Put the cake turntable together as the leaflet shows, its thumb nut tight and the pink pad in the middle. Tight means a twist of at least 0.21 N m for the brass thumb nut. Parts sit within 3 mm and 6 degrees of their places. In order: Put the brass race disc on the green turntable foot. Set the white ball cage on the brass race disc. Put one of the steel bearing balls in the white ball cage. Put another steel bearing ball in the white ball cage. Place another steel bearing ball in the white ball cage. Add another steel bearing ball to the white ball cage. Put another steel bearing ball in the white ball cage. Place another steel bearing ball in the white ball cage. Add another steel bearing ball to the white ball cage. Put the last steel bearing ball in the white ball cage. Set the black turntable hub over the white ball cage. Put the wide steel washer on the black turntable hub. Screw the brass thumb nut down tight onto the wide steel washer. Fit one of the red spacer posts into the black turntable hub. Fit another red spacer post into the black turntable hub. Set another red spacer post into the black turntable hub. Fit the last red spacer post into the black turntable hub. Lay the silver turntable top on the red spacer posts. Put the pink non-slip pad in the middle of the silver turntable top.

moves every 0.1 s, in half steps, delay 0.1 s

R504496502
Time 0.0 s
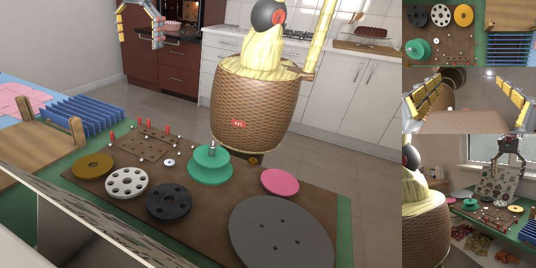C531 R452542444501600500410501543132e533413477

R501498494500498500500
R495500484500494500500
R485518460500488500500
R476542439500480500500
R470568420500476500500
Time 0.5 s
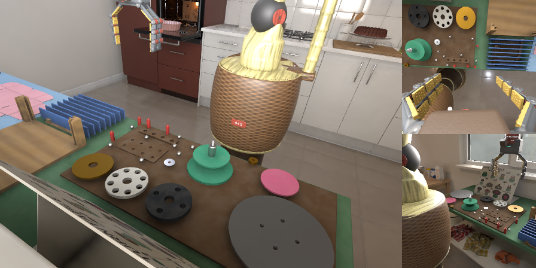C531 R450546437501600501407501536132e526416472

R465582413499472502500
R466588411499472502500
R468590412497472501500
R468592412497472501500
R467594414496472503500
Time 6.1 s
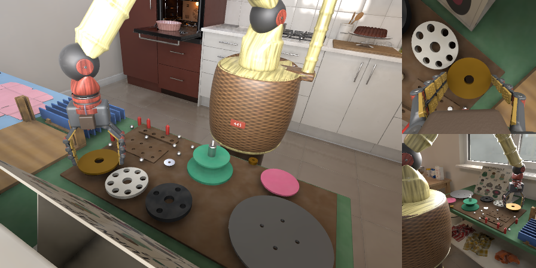C531 R438607384500600500403500477111e493459431

R621432508
R627440509
R629444510
R629448510
R631448510
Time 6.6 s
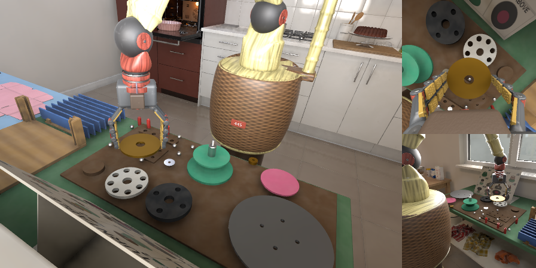C531 R470593386499600500403499477111e514440435

R634454509502498496500
R634460509
R631470510
R622480509
R598492508
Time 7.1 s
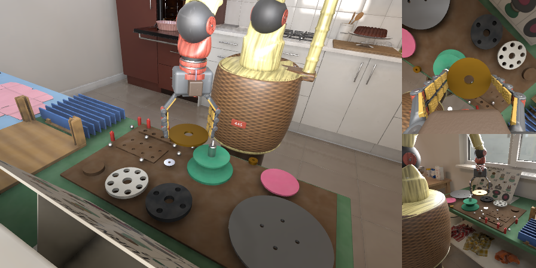C531 R505585389500600501403500477111e533429440

R570502506
R546514504
R529520502
R517526502
R508526502498500499500
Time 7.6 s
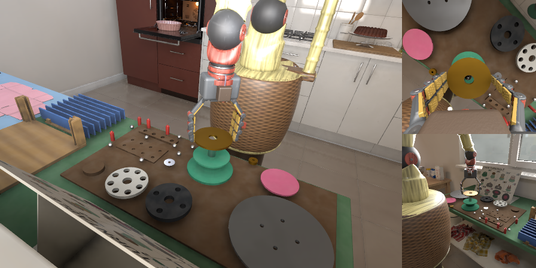C531 R515590390501600501403501476111e538430438

R503520504
R499512502
R499502502
hold
hold
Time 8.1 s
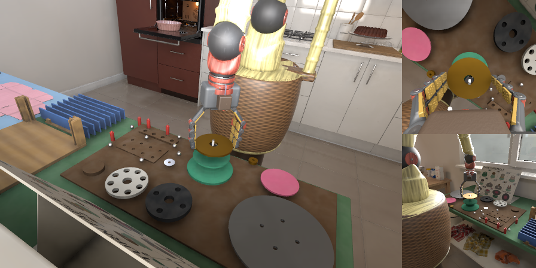C531 R515594390501600500403501476111e536432435

hold
hold
R496494503
R495494502
hold
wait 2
